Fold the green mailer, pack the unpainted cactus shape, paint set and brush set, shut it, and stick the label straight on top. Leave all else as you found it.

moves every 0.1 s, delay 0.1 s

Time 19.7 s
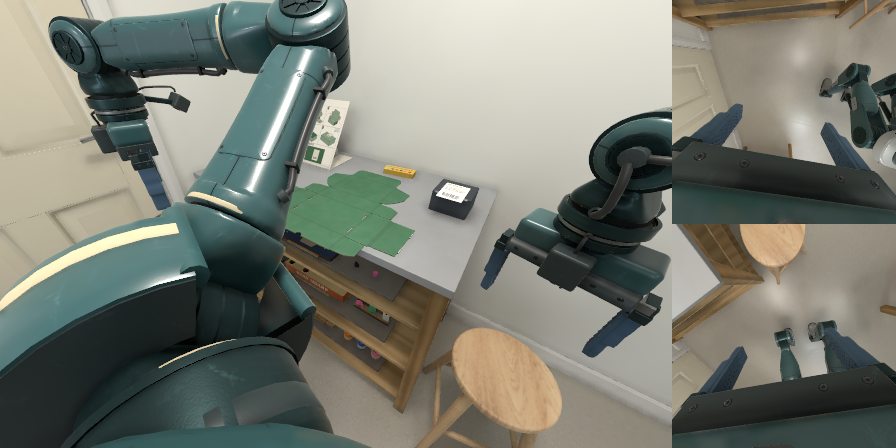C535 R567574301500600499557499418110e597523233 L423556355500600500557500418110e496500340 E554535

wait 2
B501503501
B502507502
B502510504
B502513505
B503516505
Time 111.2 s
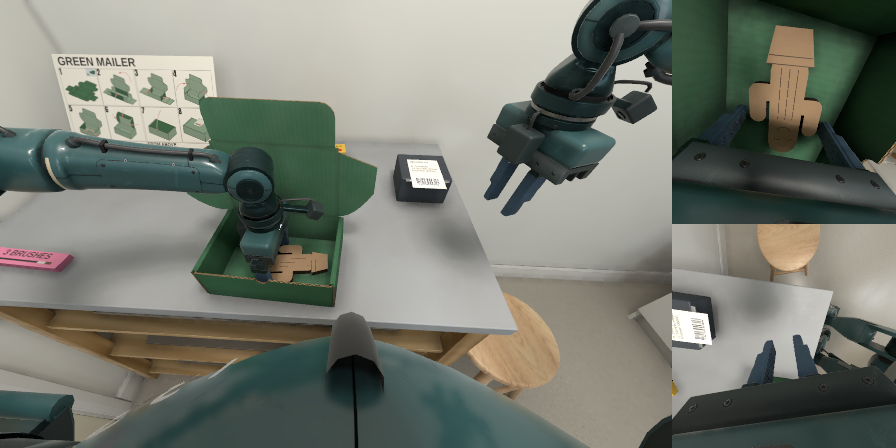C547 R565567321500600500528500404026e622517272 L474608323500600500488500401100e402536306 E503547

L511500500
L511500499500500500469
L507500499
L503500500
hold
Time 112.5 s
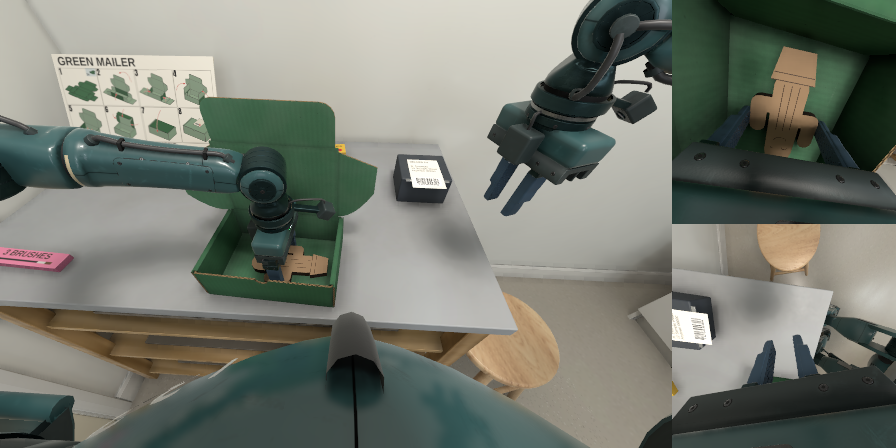C547 R565567321500600500528500404026e622517272 L478608323500600500488500401087e406536308 E503547

L487499501
L488501500
L493502500500500500513
hold
hold
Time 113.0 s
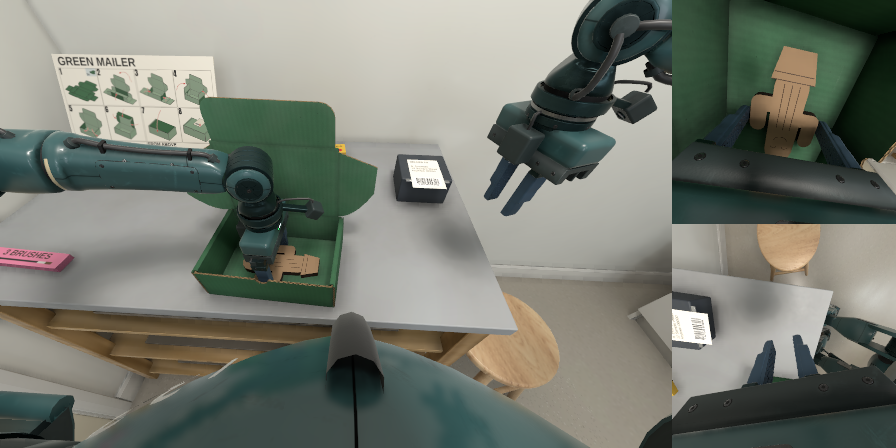C547 R565567321500600500528500404026e622517272 L473608323500600500488500401097e402536306 E503547

hold
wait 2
R491481494 L500478500
R482461489 L500456500
R478451486 L500445499e498472495
R479452486 L500447498500498500500e498472494
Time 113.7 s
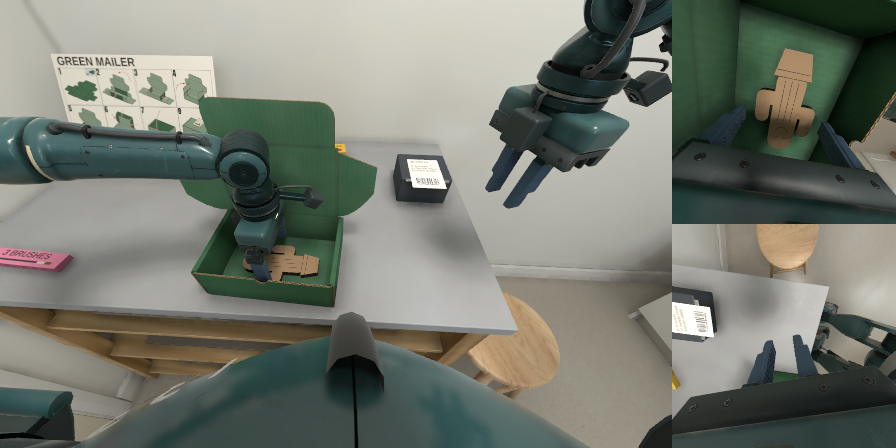C547 R561559318500600500528500404026e620513273 L473599323500600500488500401100e401532305 E503547

R480453487 L500449493500490500500e498475493
R479453486 L498452486500481500500e496478491
R478453486 L497455481500474500500e495476489
R480457487 L497461480500473500500
R488473492 L498476487499482500500
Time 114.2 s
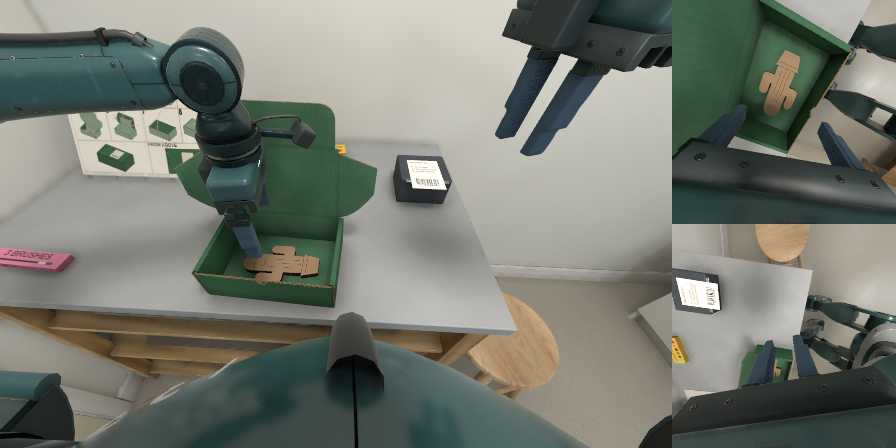C547 R550534312500600500528500404026e612500274 L473573318500600501512500401100e399519300 E503547

R496490497 L499492495499493500500
hold
hold
L500500500
hold
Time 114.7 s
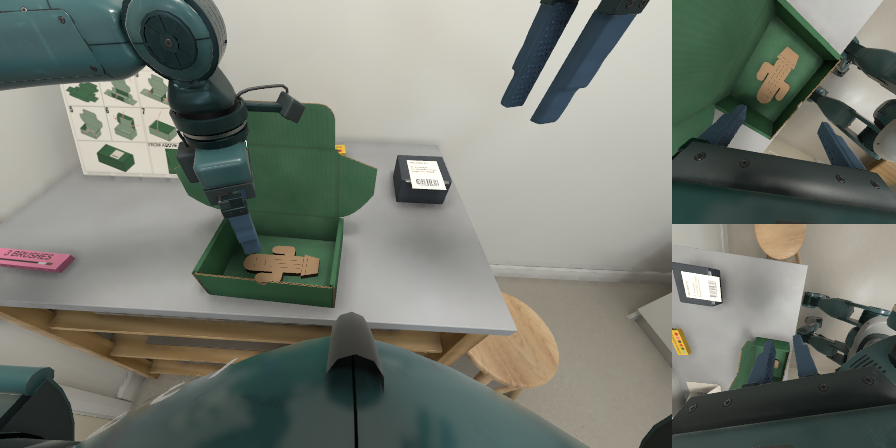C546 R547527309500600500528500404026e609497275 L472567314500600500528500404100e398516298 E503547

hold
R501500500
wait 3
B500500502
B500500507
B499500515
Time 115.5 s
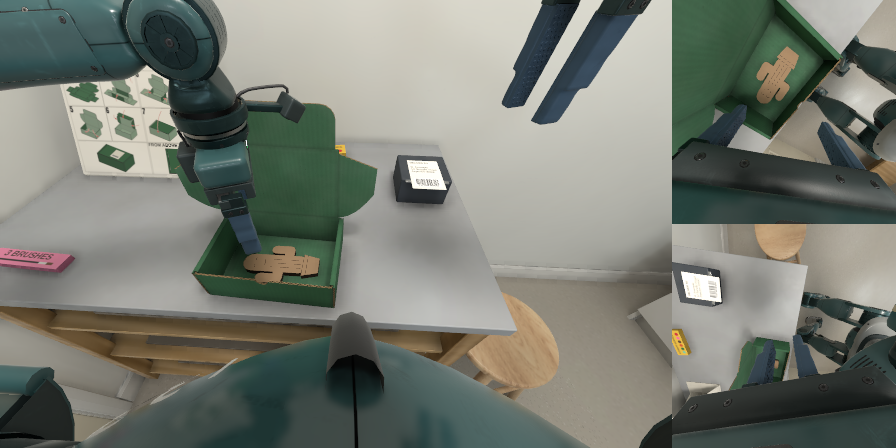C547 R547527309500600500528500404026e609497275 L472567314500600500528500404100e398516298 E503547

B499500523
B500500532
B500500539
B500499546
B500499553
